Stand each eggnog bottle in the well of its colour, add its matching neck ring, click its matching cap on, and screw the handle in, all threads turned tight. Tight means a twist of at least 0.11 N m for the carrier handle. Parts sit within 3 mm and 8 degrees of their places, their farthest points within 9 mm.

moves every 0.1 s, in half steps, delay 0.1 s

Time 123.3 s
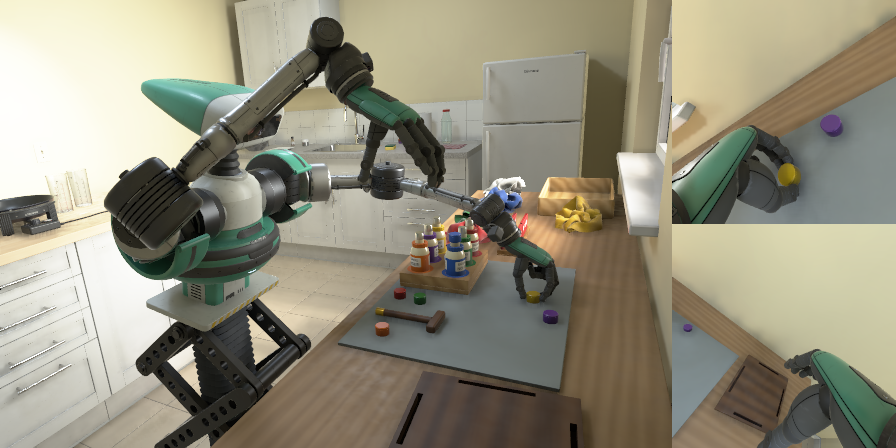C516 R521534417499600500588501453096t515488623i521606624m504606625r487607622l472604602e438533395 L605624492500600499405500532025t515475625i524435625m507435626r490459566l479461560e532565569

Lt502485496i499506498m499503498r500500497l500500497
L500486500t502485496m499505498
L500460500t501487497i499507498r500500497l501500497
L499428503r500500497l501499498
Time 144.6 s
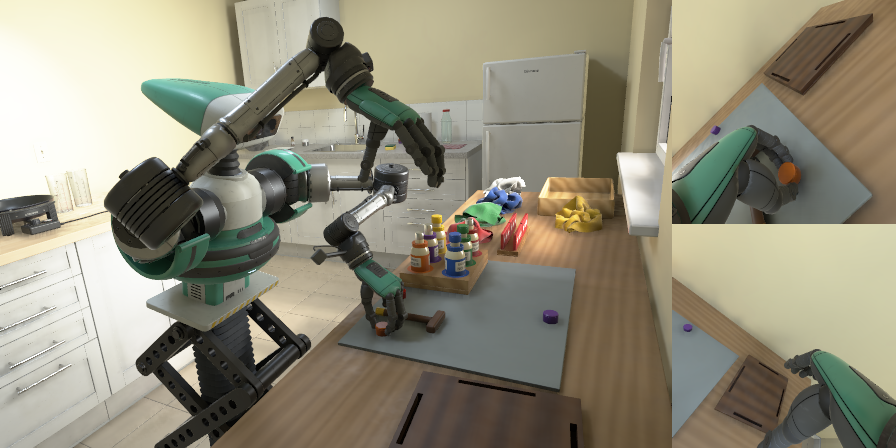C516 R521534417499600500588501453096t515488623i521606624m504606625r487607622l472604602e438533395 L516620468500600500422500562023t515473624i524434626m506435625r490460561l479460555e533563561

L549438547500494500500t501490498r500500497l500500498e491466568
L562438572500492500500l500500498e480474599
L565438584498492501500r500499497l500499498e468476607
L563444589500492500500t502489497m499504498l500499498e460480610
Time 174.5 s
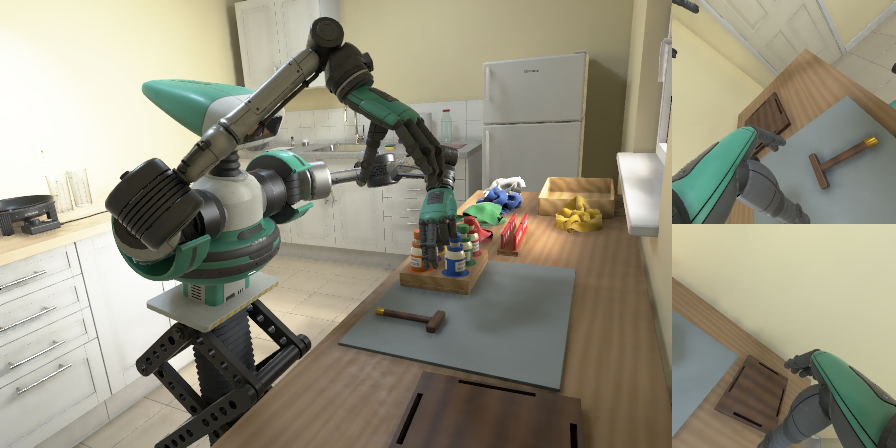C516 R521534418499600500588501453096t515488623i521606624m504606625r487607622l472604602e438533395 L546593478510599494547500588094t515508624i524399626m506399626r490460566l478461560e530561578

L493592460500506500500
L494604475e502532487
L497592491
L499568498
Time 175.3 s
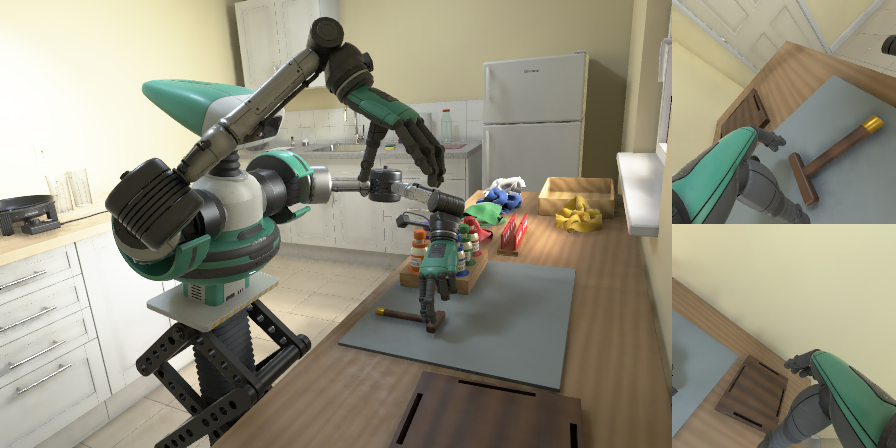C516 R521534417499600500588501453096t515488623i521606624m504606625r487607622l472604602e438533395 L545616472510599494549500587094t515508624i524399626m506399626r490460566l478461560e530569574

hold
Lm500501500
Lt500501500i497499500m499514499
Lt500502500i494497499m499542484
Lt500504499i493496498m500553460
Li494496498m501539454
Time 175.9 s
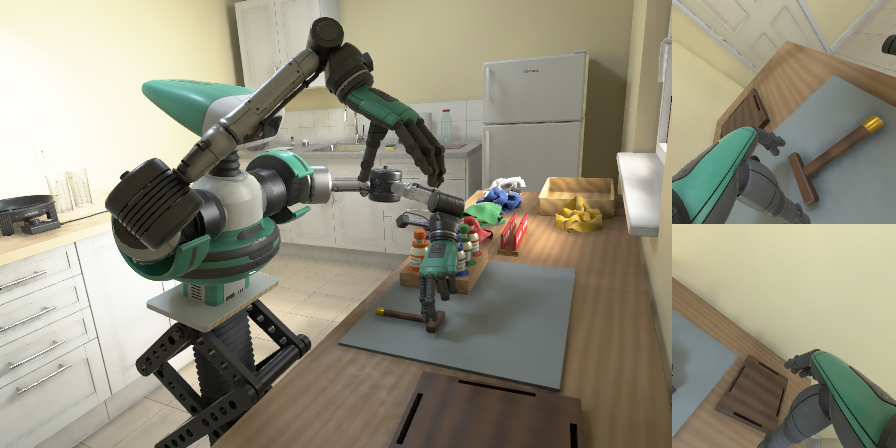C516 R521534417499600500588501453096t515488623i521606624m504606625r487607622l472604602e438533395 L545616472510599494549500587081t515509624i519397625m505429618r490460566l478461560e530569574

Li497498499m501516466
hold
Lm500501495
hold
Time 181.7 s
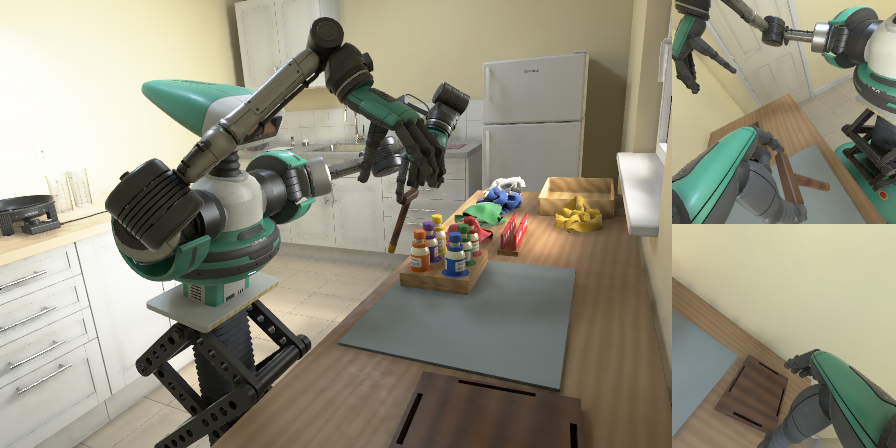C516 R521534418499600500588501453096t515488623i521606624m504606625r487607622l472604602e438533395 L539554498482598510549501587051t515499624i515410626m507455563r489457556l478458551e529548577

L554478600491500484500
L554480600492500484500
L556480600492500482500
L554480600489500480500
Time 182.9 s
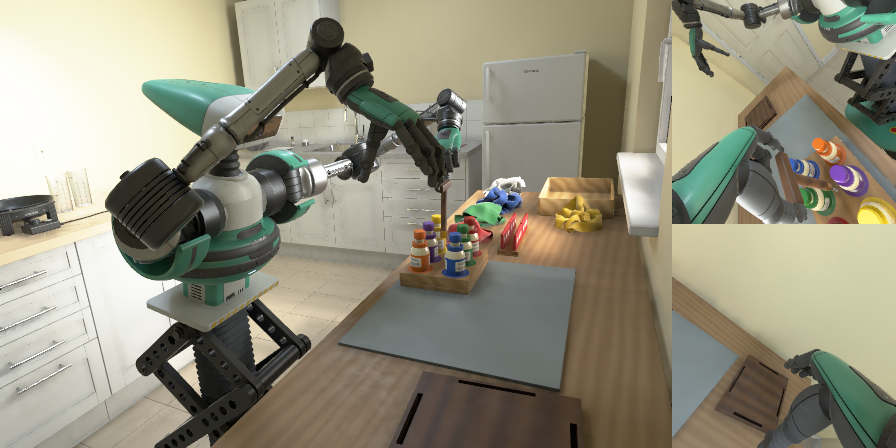C516 R521534418499600500588501453096t515488623i521606624m504606625r487607622l472604602e438533395 L564568541507600495548501588051t515499624i515410626m507455563r489457556l478458551e513556604

L498524501t502481500
hold
L500498500
hold
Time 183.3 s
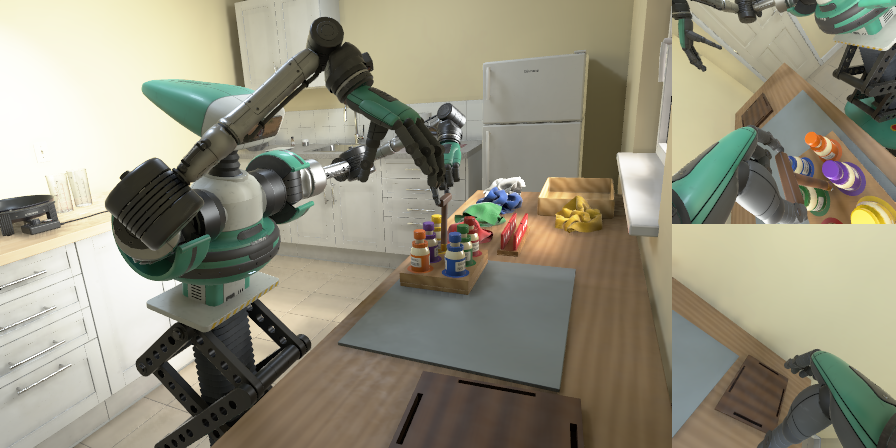C516 R521534418499600500588501453096t515488623i521606624m504606625r487607622l472604602e438533395 L564573541508600495548501587051t516499625i515410626m507455563r489457556l478458551e512556605

hold
L498504501499500498500
L499508503497502497500
L499510504496502495500
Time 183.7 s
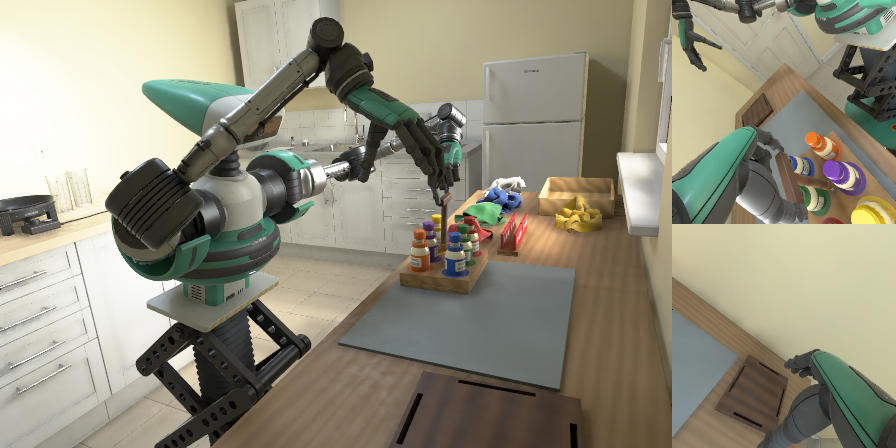C516 R521534417499600500588501453096t515488623i521606624m504606625r487607622l472604602e438533395 L564574541508600495549501587051t516499625i515410626m507455563r489457556l478458551e512557606

L501510502
L500512500497500499500
L500512500
L500512500
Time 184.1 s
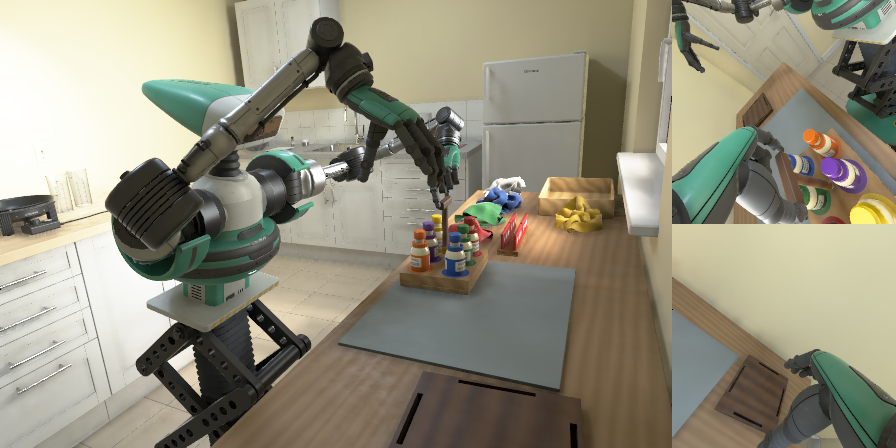C516 R521534417499600500588501453096t515488623i521606624m504606625r487607622l472604602e438533395 L564576541510599492549502587051t516499625i515410626m507455563r489457556l478458551e511557607

L500510500
L498512501
L498512501
L500512500
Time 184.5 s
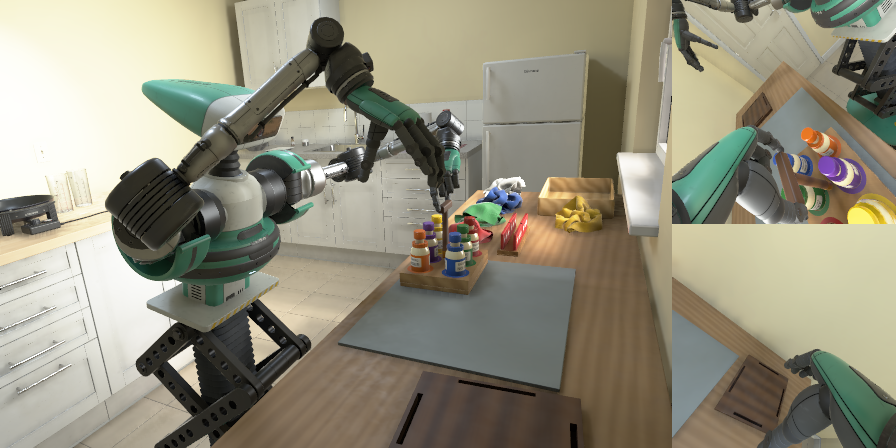C516 R521534417499600500588501453096t515488623i521606624m504606625r487607622l472604602e438533395 L564579541510599492549502587051t516499625i515410626m507455563r489457556l478458551e510558608

L500508500
Lt500482500
hold
hold
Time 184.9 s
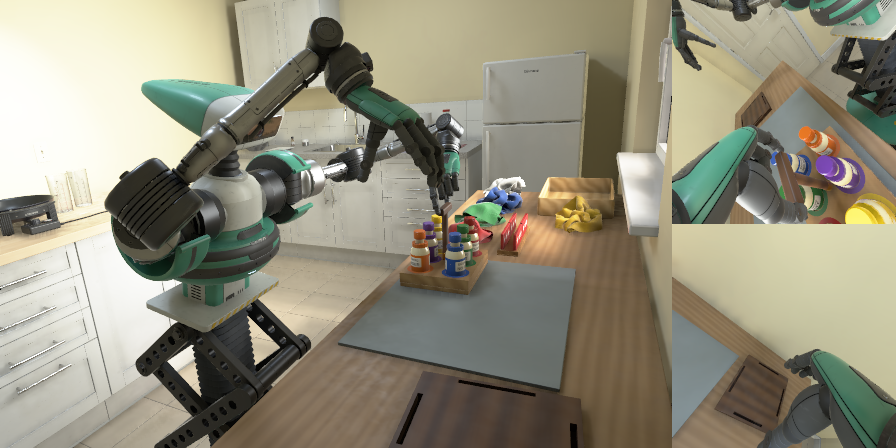C516 R521534417499600500588501453096t515488623i521606624m504606625r487607622l472604602e438533395 L564580541510599492549502587051t516499624i515409626m507455563r489457556l478458551e510558608

L501502502500516500500
L501502502500532500500
L503504501500542500500
L503502501500544500500
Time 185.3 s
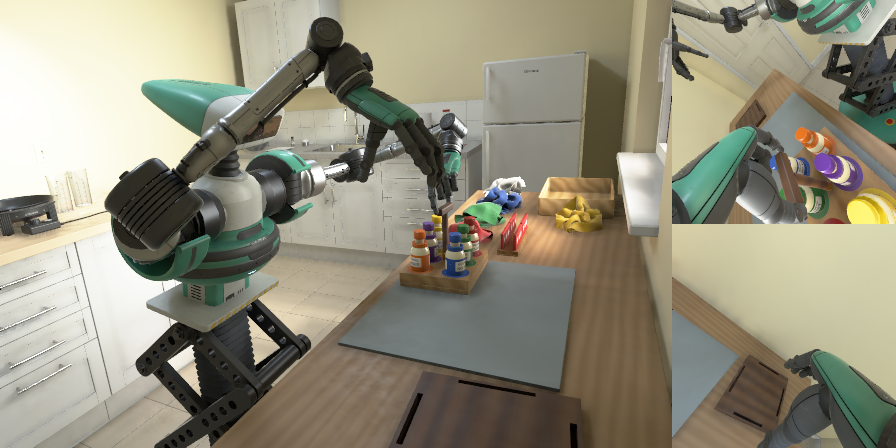C516 R521534417499600500588501453096t515488623i521606624m504606625r487607622l472604602e438533395 L564580541508599490566502575051t516499624i515409626m507455563r489457556l478458551e513558605

L503502501500544500500
L502502499500544500500
L500502500500544500500
L500504500502544499500e524488469
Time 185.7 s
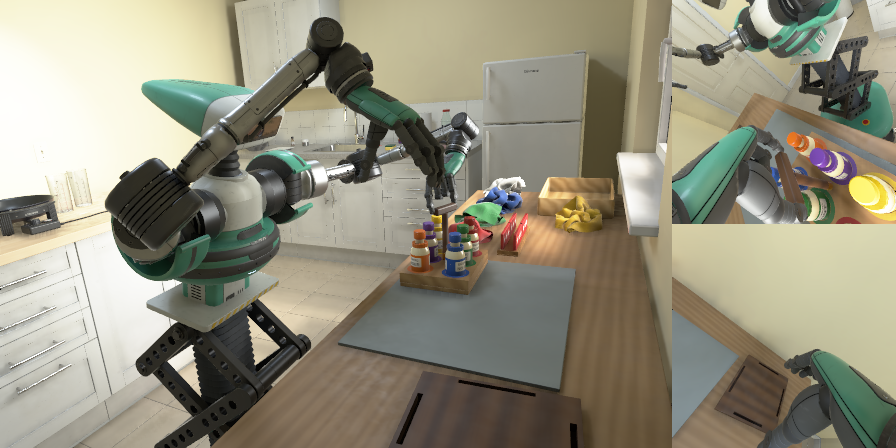C516 R521534418499600500588501453096t515488623i521606624m504606625r487607622l472604602e438533395 L564580542505599488586502552052t516499624i515410626m507455563r489457556l478458551e519558598

L501504497502542499500e515462476
Re500500500 L501502497502538499500e508440480
L502502499500526500500e504450488
Lt498480500
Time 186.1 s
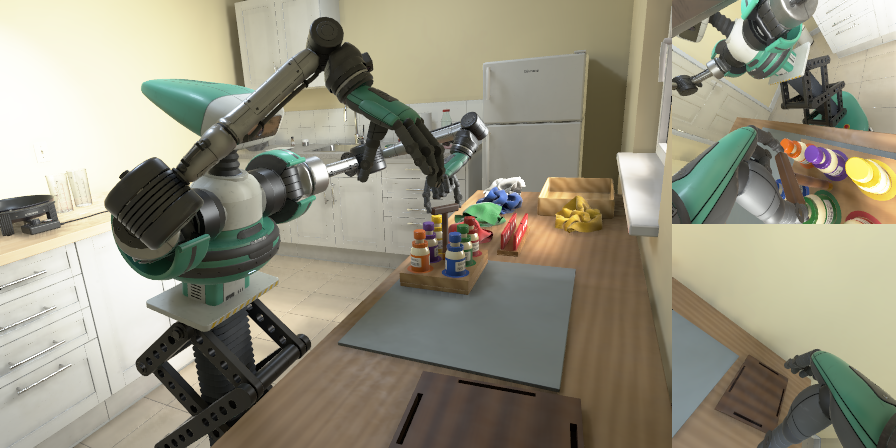C516 R521534418499600500588501453096t515488623i521606624m504606625r487607622l472604602e438533395 L564580542503599487595502533052t517500624i515410626m507455563r489457556l478458551e521550594

L500502500500504500500
hold
hold
L500500500
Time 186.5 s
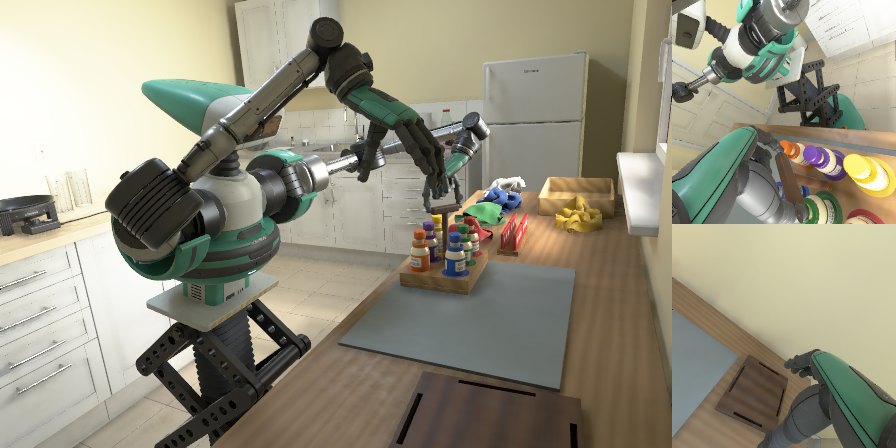C516 R521534418499600500588501453096t515488623i521606624m504606625r487607622l472604602e438533395 L565580542502599487595502531052t515499624i515410626m507455563r489457556l478458551e521549594

hold
hold
hold
L500500500
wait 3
Lt500483501i501515500
Lt500493500i500506500
L499502498t500501500i500499500
Lt500501500i500499500
Lt500502500i500499500
Lt500502500i500498500
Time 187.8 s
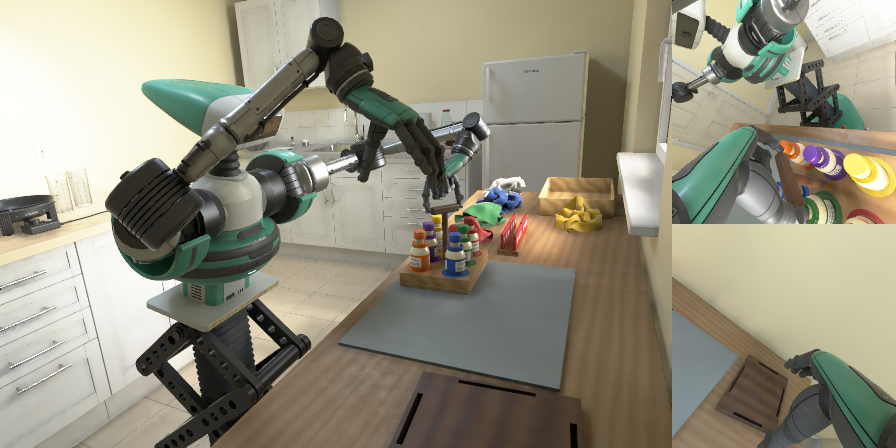C516 R521534417499600500588501453096t515488623i521606624m504606625r487607622l472604602e438533395 L565580542502599487595502531057t515503624i515407625m507455563r489457556l478458551e521549594

Lt500504500i500495500m500500501r500500501
Lt500506500i500492500m500501505r501503503l500500503
Lt500504500i500493500m500502507r500502506l500501504
Lm500501507r500501504l501503504
Lm500500506r500500503l501502505
Lr500500502l500500503
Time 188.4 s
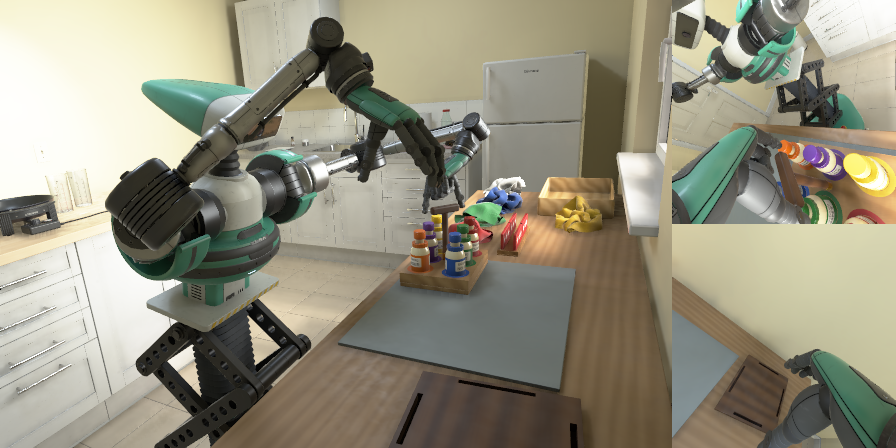C516 R521534417499600500588501453096t515488623i521606624m504606625r487607622l472604602e438533395 L565580542502599487595502531065t515508624i515399625m507457571r490460561l478460555e521549594

Lr500500502l500500503
L499500504503492501500r500500502
L497500511504484501500m500500501r500500502
L487500517504478501500r500500502l501500501
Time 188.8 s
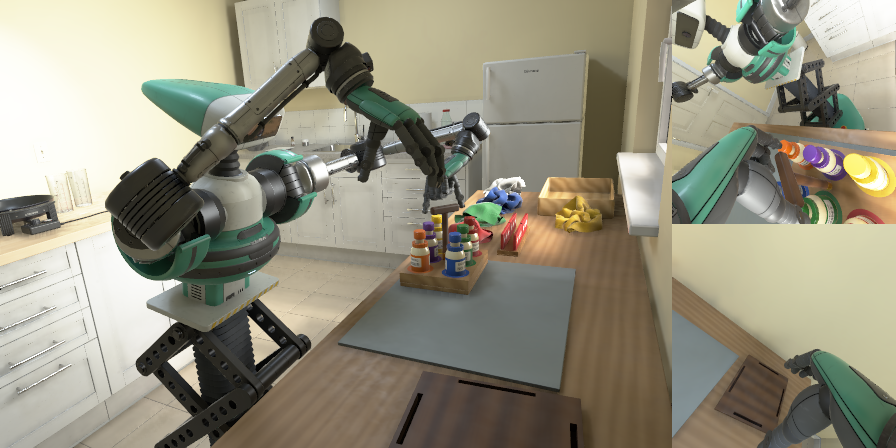C516 R521534417499600500588501453096t515488623i521606624m504606625r487607622l472604602e438533395 L565580542502599489594502534064t515508624i515399625m507457573r490460564l478461559e520549595

L471500516504476501500r500500502
L468500500505476503500
L475498481505476503500
L500498456503476503500
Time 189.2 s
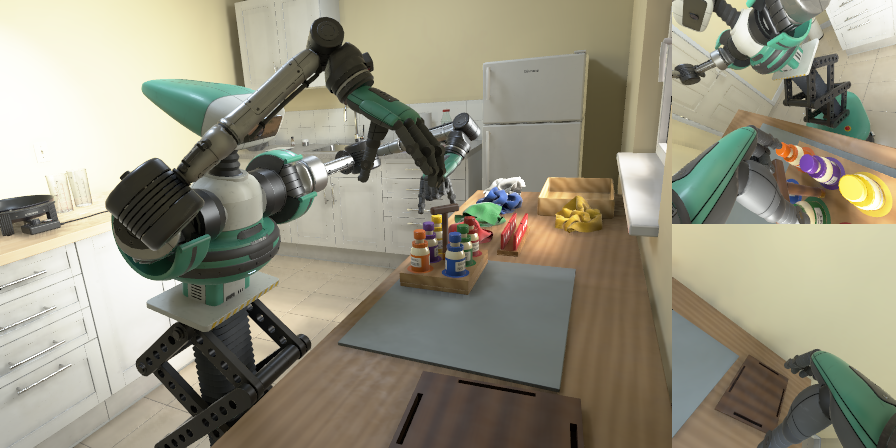C516 R521534418499600500588501453096t515488623i521606624m504606625r487607622l472604602e438533395 L559580543503600493586501551064t515508624i515399625m507457574r490460566l479461560e516551601

L526500437503476503500e524486469
L526500424504476505500e529484461
L507500420505476503500e523486467
L477500432505476503500t498500500e507496489
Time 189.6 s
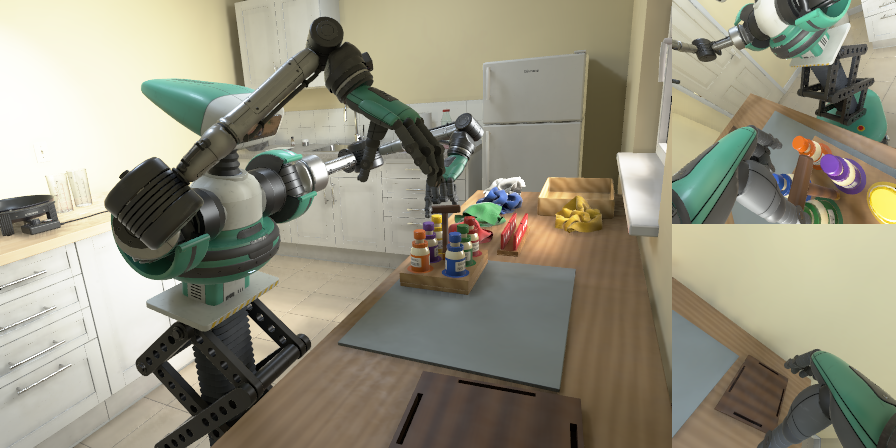C516 R521534418499600500588501453096t515488623i521606624m504606625r487607622l472604602e438533395 L563580531502600496578501563065t516508624i515399625m507457574r490460566l479461560e520548594

L458498449503476503500e492500509
L444498476503476503500t498498501e478506530
L441500500503476501500e468512544
L452500528501476502500t501497501e459516554
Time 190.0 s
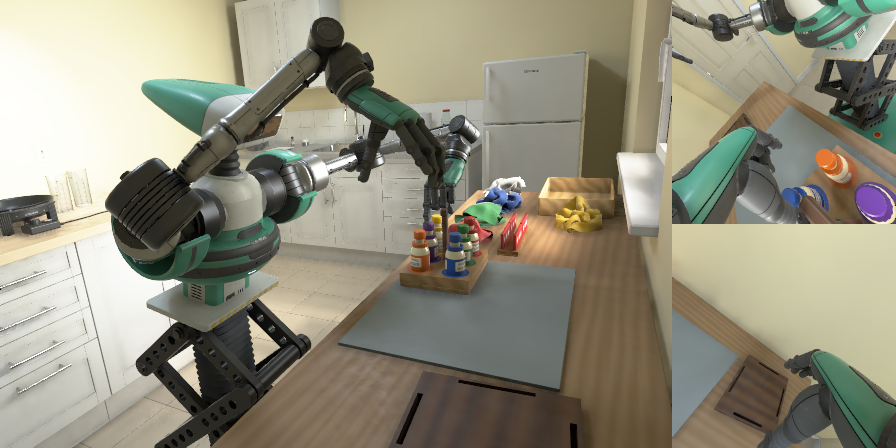C516 R521534417499600500588501453096t515488623i521606624m504606625r487607622l472604602e438533395 L554580523500600500566500575066t513509624i515399625m507457574r490460566l479461560e517549599

L469500548499476503500
L497498560499476503500
L522500560500476500500t502501500
L550500549500476500500t502502500
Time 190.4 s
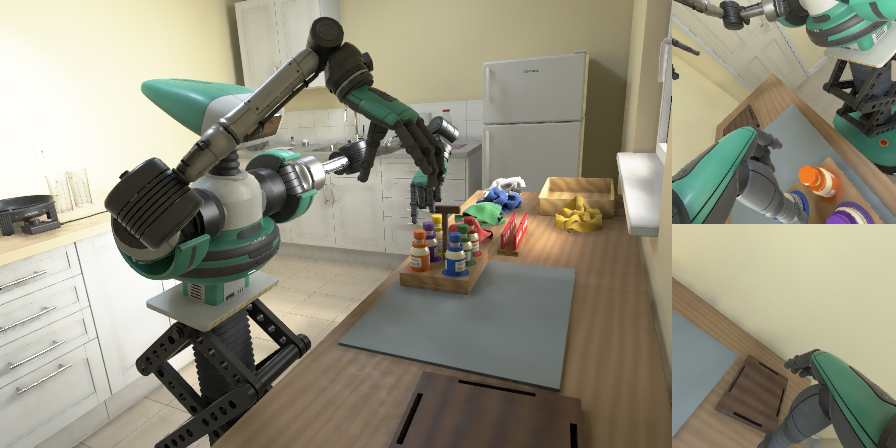C516 R521534418499600500588501453096t515488623i521606624m504606625r487607622l472604602e438533395 L551580533500600500551500586062t514505625i515399625m507457574r490460566l479461560e509553608

L569500530500476500500
L577500502500476500500t501503499
L574498476502478499500t500503499
L560498451502478499500t499503499
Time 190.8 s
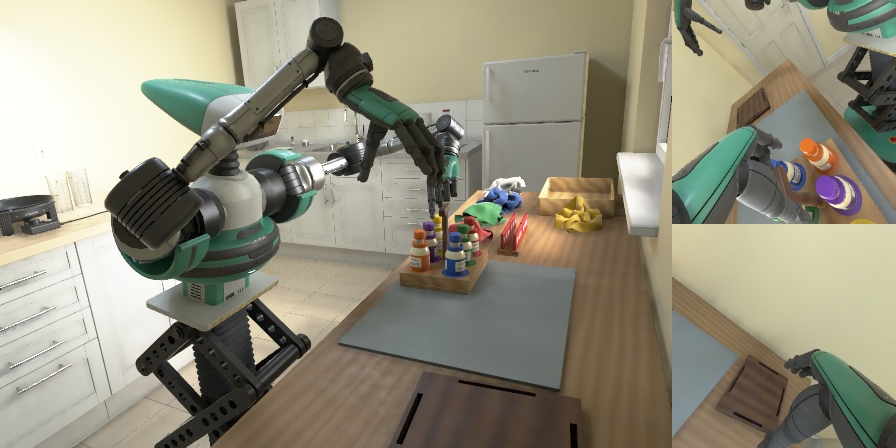C516 R521534418499600500588501453096t515488623i521606624m504606625r487607622l472604602e438533395 L563580536499600500537501593064t517507625i515399625m507457574r490460566l479461560e513552604

L540498436500476500500e529482465
Re498496501 L511500431499476498500t498500500e515486480
L487498435499476498500e502490493
L463500451499476498500
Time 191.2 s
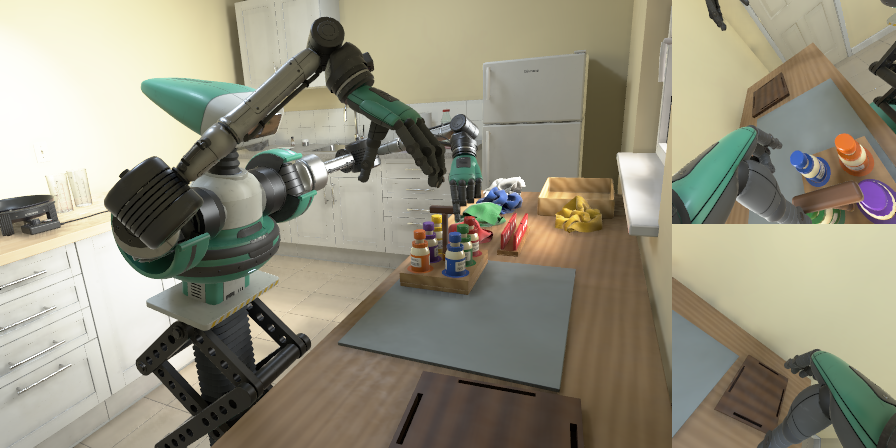C516 R521534418499600500588501453096t515488623i521606624m504606625r487607622l472604602e438533395 L569581522499600500520500598067t515511623i515399625m507457574r490460566l479461560e517549599

L449498473499476498500t499497501
L444498504498476501500t500497501
L449498530498476501500
L469500552500476500500t502499501
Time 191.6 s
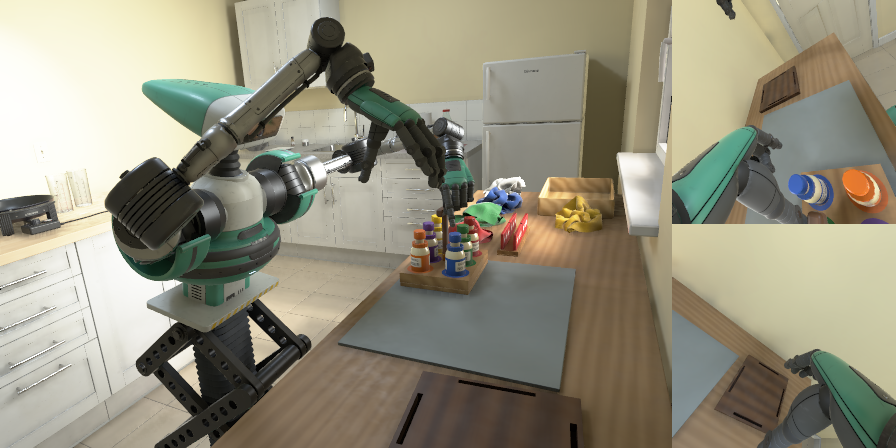C516 R521534417499600500588501453096t515488623i521606624m504606625r487607622l472604602e438533395 L559580521500600500503500600063t513507625i515399625m507457574r490460566l479461560e511552607

L490500564500476500500
L520500567501476502500t502501500
L545500561501476502500
L566500539500476500500t501503499
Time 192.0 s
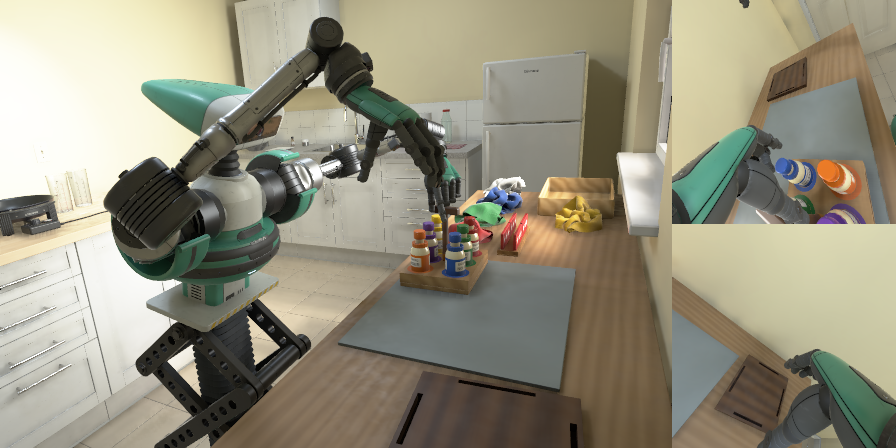C516 R521534418499600500588501453096t515488623i521606624m504606625r487607622l472604602e438533395 L560580532500600500488500599062t516505625i515399625m507457574r490460566l479461560e504556613

L577500517500476500500t500503499
L576500488500478500500
L567500465500478500500t498501500
L543498446501476497500t498500500
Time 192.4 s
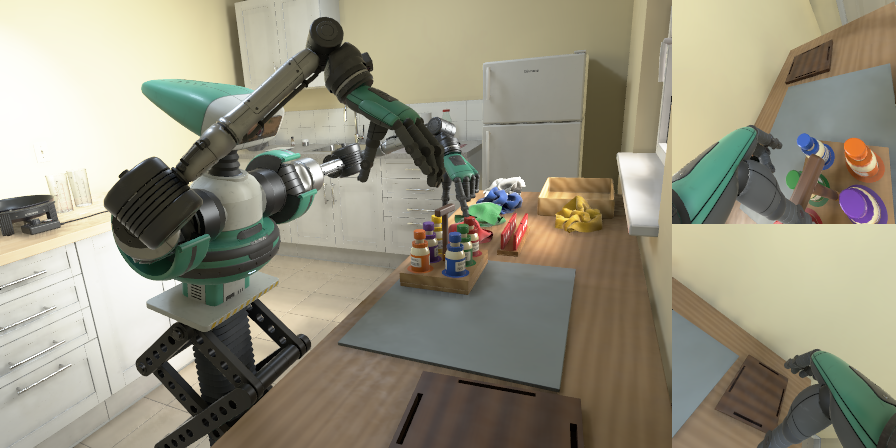C516 R521534418499600500588501453096t515488623i521606624m504606625r487607622l472604602e438533395 L576580533499600499470500595067t517510624i515399625m507457574r490460566l479461560e510553608

L519498437501476497500t498499500e522480472
L489498441499476498500t498498501e508484487
L467498452500476500500t499497501
L450500476500476500500
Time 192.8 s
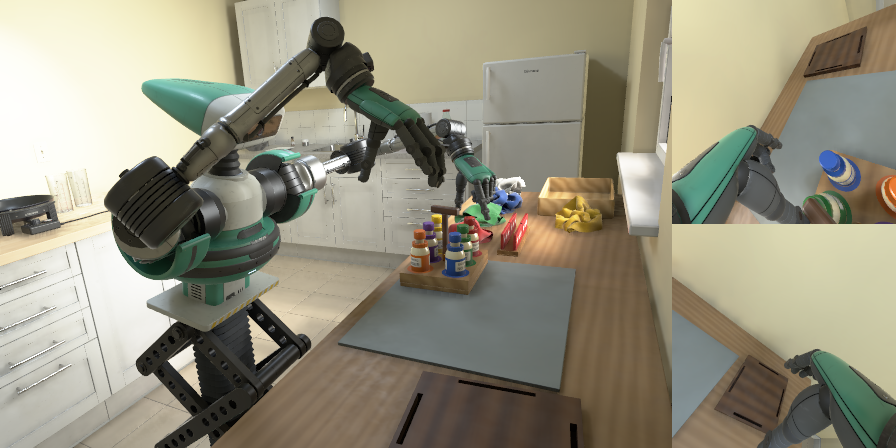C516 R521534417499600500588501453096t515488623i521606624m504606625r487607622l472604602e438533395 L576581522499600500455500589066t513509624i515399625m507457574r490460566l479461560e512550605

L444498502500476500500t502498501
L447498532500476500500t503499500
L459500554500476500500
L480500559498476501500t502502499
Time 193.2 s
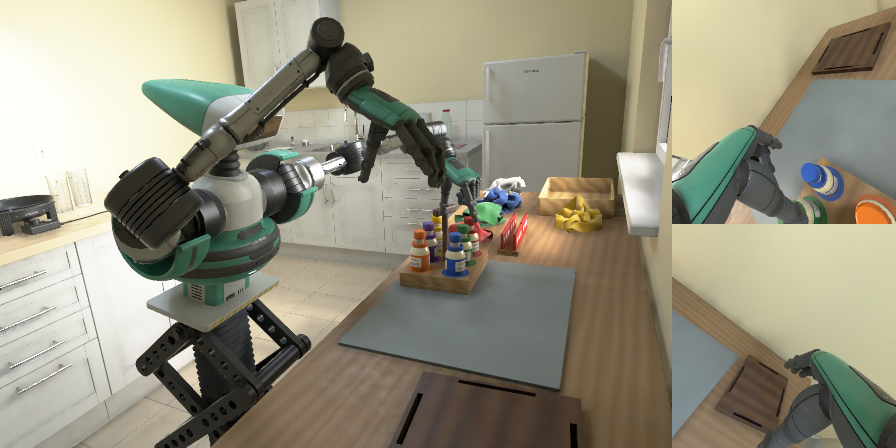C516 R521534417499600500588501453096t515488623i521606624m504606625r487607622l472604602e438533395 L567580524500600500442500581061t514504625i515399625m507457574r490460566l479461560e505554612

L497500554500476500500t501503499
L495500542501484502500t500503499
L482500529
L482500527t499503500
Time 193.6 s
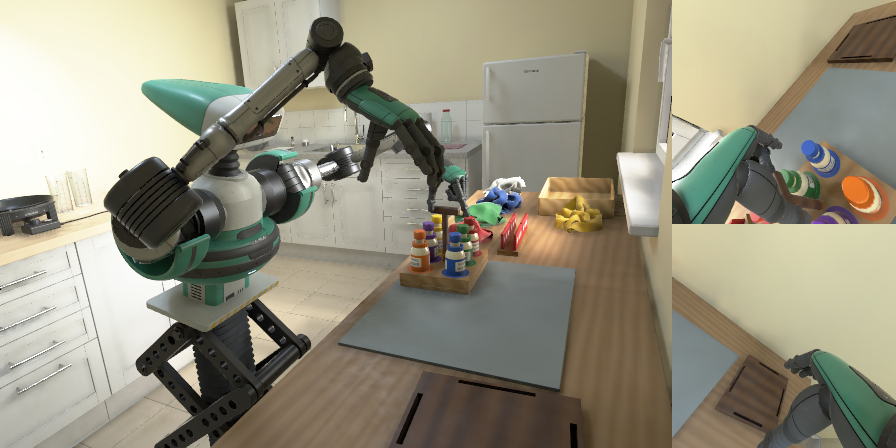C516 R521534417499600500588501453096t515488623i521606624m504606625r487607622l472604602e438533395 L565580534500600500431500573064t516507624i515399625m507457574r490460566l479461560e499558616

L491498530t499502500
L506496530t499500501
L514496525
L513496515
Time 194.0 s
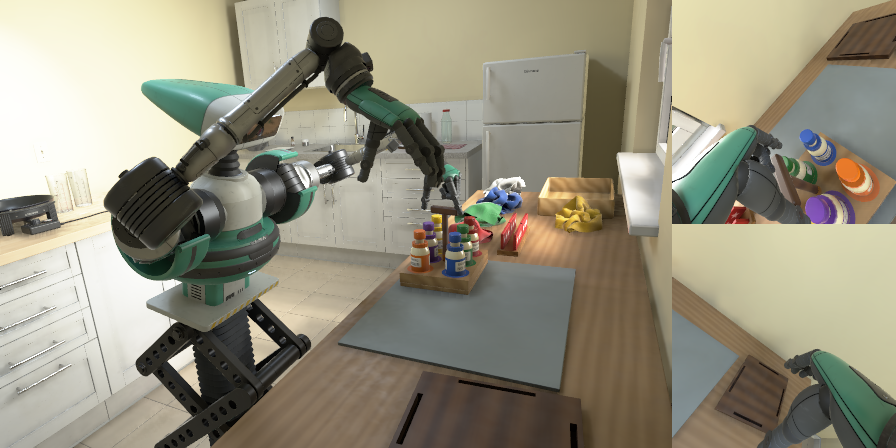C516 R521534418499600500588501453096t515488623i521606624m504606625r487607622l472604602e438533395 L564580540500600500432500573066t515509624i515399625m507457574r490460566l479461560e496560618

L506498506t500499500
hold
hold
L499502498500492500500t500496500i500503500
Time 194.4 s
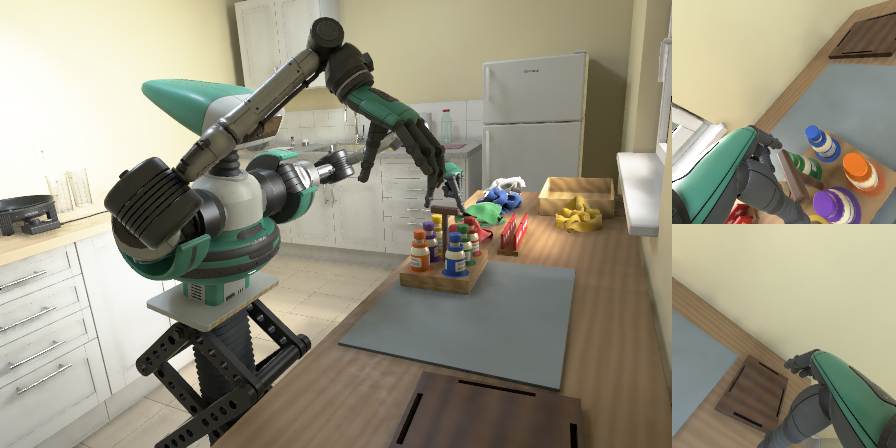C516 R521534417499600500588501453096t515488623i521606624m504606625r487607622l472604602e438533395 L565580541499600500432500573065t515508624i515399625m507457574r490460566l479461560e496560618

L499506496500484500500t500491500i500508500
Lt500489500i500509500
Lt500490500i500504499
Lt500499501i500497501m500500499
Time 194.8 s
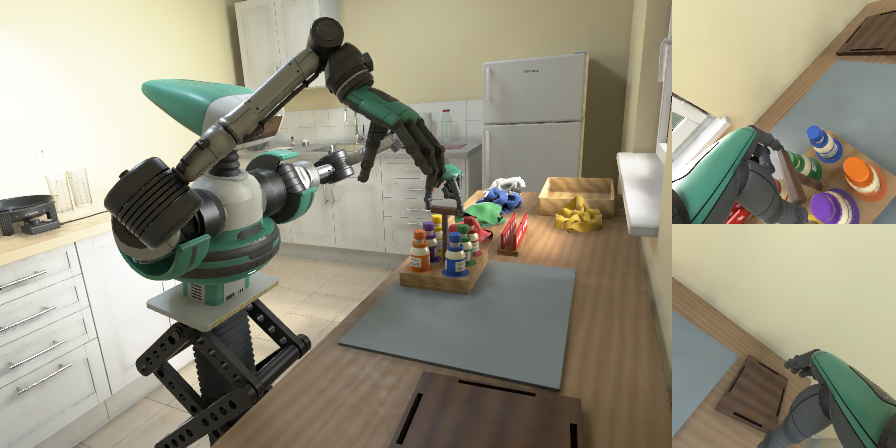C516 R521534417499600500588501453096t515488623i521606624m504606625r487607622l472604602e438533395 L565581541500600500427500568052t515499624i515407626m507457574r490460566l479461560e496560618

Lt500494501i500503502m500500497r500500498l500500498
Lt500488502i500511503r500500497
L500500500500504500500t500487501m500500497l501500497
L500500500500524500500t501486500i501513501m500500497r500500497
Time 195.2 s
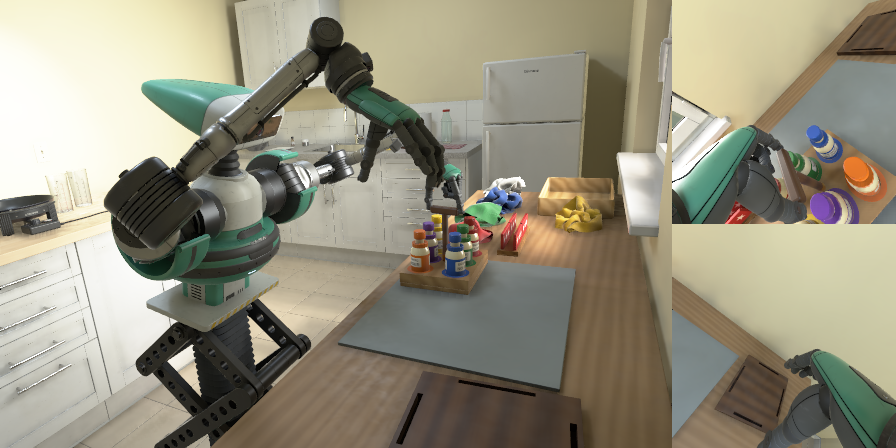C516 R521534417499600500588501453096t515488623i521606624m504606625r487607622l472604602e438533395 L565580541500600500427500568051t515497626i514405627m507457571r490460563l479461558e496560618

L500502500500546500500m500500497r500500497l501499497
L500502500500560500500m500500497
L500500500499562498500m500500497r500500497l500500498
L500500500499562498500t500487500m500500497l500500498
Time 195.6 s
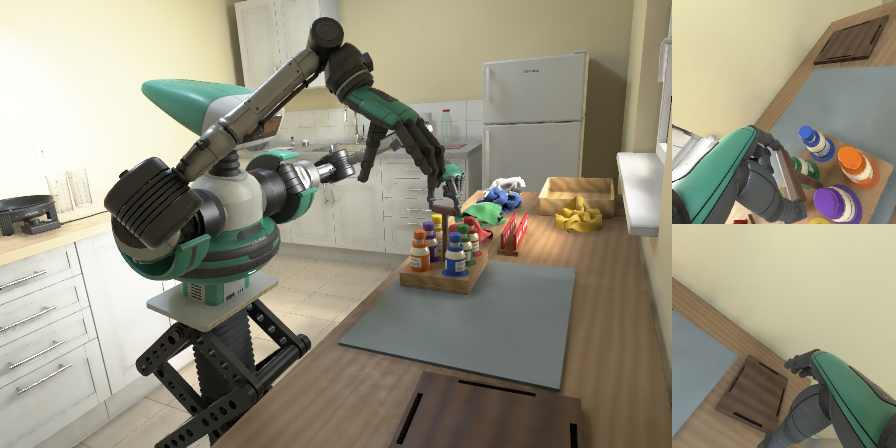C516 R521534418499600500588501453096t515488623i521606624m504606625r487607622l472604602e438533395 L565581541499600500451500587050t515497625i515407627m507457568r490460560l479460555e498559617

L500498500500562500500m500500497r500499497l500500498
L500498500500564500500
L500498500499562498500m500499498l500499498
L499498498499554498500
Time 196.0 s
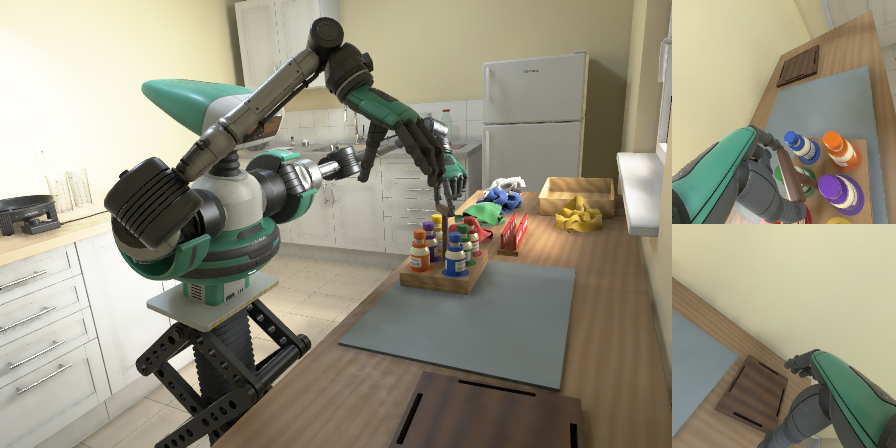C516 R521534417499600500588501453096t515488623i521606624m504606625r487607622l472604602e438533395 L565581541500600500498500600050t515497625i515407627m507456564r490459557l479460552e504556612

L499498498499544498500t501487500r500499499
Re498500501 L498498501500536500500e519482481
L498498501500532500500
L498498501500528500500m500499499r499499499l500499499
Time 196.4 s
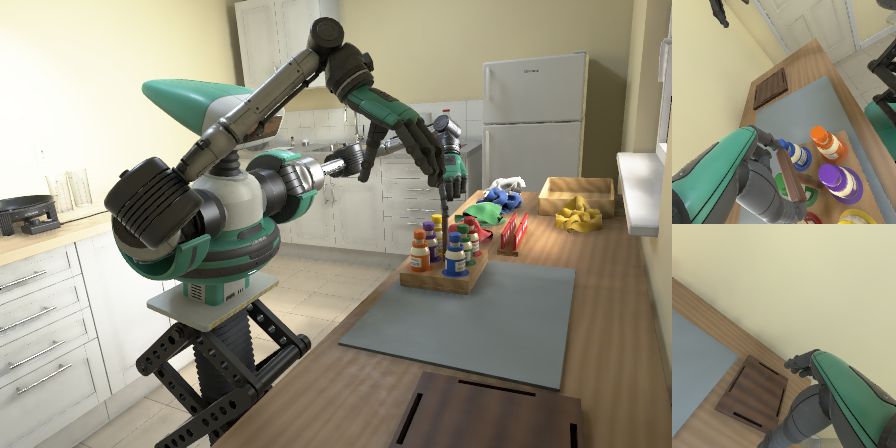C516 R521534418499600500588501453096t515488623i521606624m504606625r487607622l472604602e438533395 L565581541500600500525500597051t516497625i515407627m507456564r490458557l478459551e509552608

L498500501500524500500
L498498501500522500500
L497498499500520500500
L497498499500520500500
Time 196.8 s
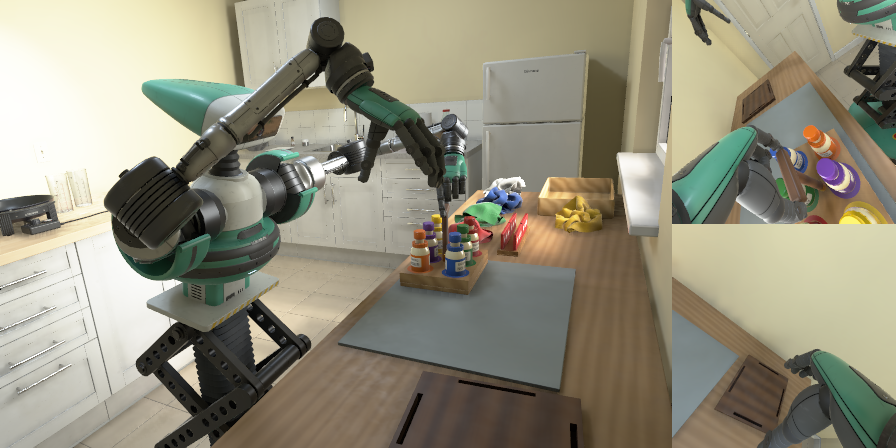C516 R521534417499600500588501453096t515488623i521606624m504606625r487607622l472604602e438532395 L565581541500600500539500592051t516497625i514407626m507455563r490458556l478458551e511551606

L498498501500518500500
L498498501500518500500t498486501r500499500
L498498501500514500500
L498498501500510500500
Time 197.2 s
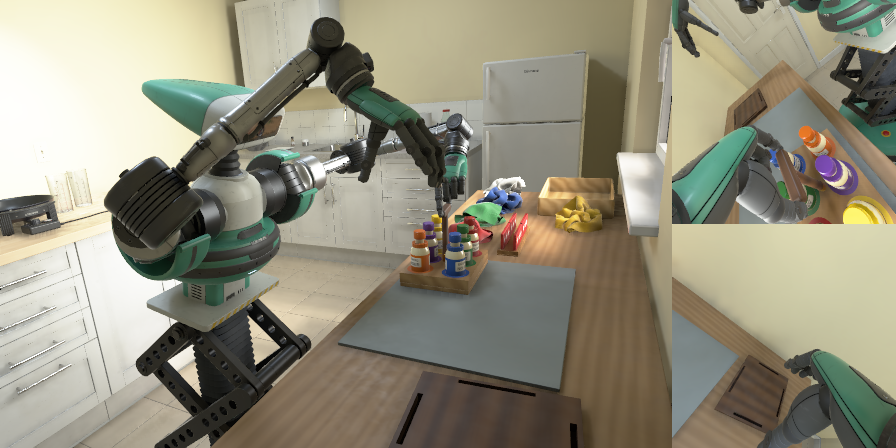C516 R521534417499600500588501453096t515488623i521606624m504606625r487607622l472604602e438532395 L565581541500600500550500587051t517497625i514407626m507455563r490457556l478458551e513550604

hold
Lt497486500
hold
hold
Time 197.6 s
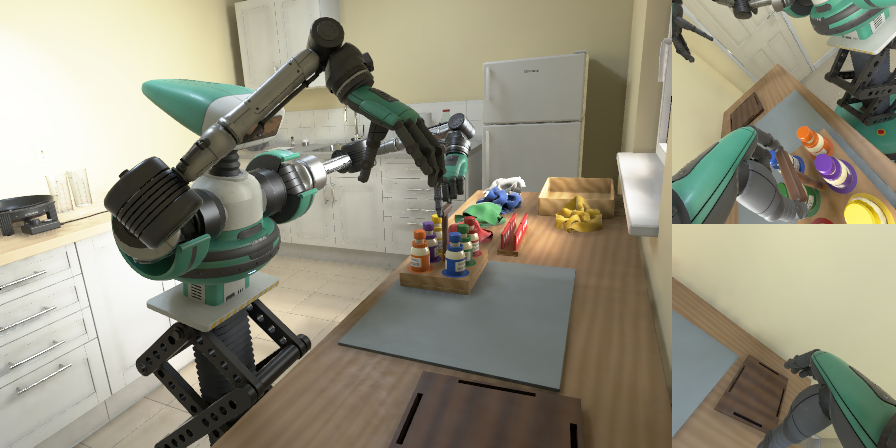C516 R521534417499600500588501453096t515488623i521606624m504606625r487607622l472604602e438533395 L565581541500600500551500586051t516497625i514407626m507455563r490457556l478458551e514550603

Lt498493500i501506501
Lt501500500i500501500
Lt500501500i500499500
Lt500501500i500498500
Lt500502500i500498500
Lt500502501i500498500
hold
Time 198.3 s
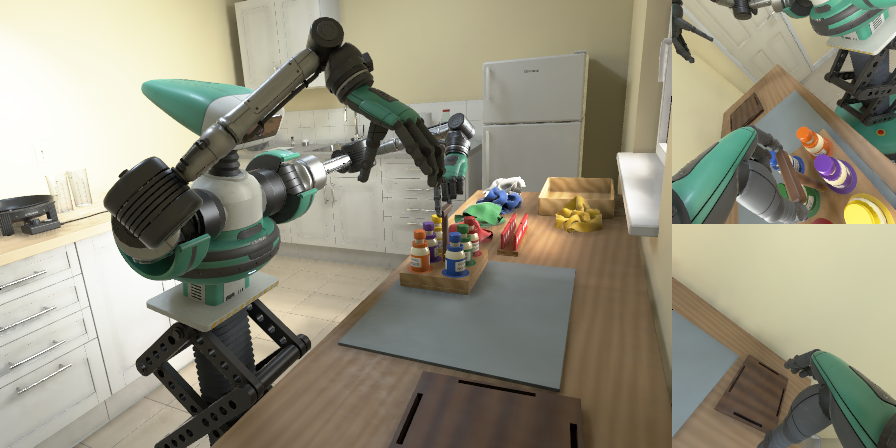C516 R521534418499600500588501453096t515488623i521606624m504606625r487607622l472604602e438533395 L565580541500600500552500586056t516500625i514403626m507455563r490457556l478458551e514550603

Lt500504500i501499500m500501504r500501502l500501501
Lt500505499i501498500m500501506r500502506l501502505
Lt499505499r500501504l500502504
L500488500i500497499m500500506r500503504l501502506
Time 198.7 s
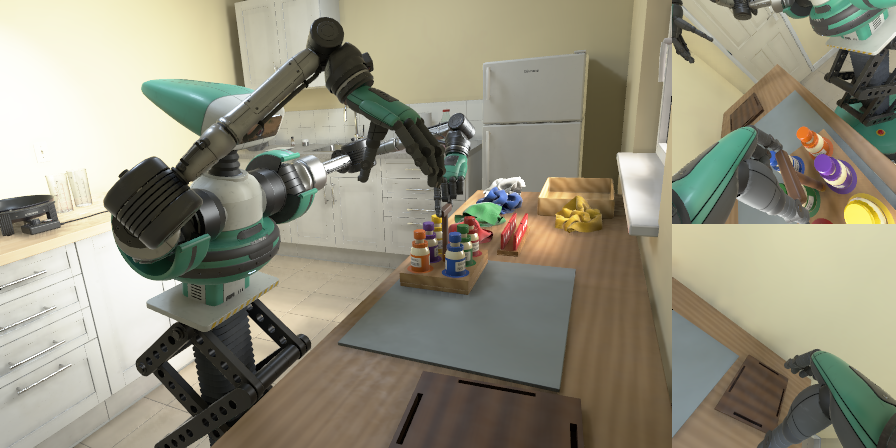C516 R521534417499600500588501453096t515488623i521606624m504606625r487607622l472604602e438533395 L565580541500600500552500586061t516505625i515402626m507456567r490459559l478460553e514550603

L498470501i500497499m500500505r500502504
L498444501m500501505l501500504
L497420503t500501500l500500502
L492410513500494500500r500500502e498474494
